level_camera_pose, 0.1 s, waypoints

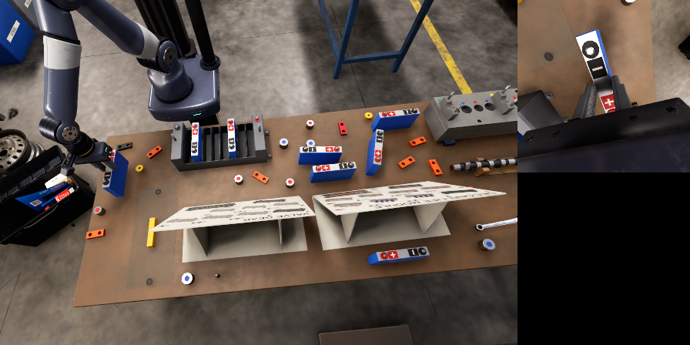R -572 770 416, 0 100 0, -100 0 -8, 26. Base. Camera 1756, -6 90 44, 100 7 0
R357693354500600500400500492026 B500500500

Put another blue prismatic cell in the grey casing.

R366683358500600500400500492000
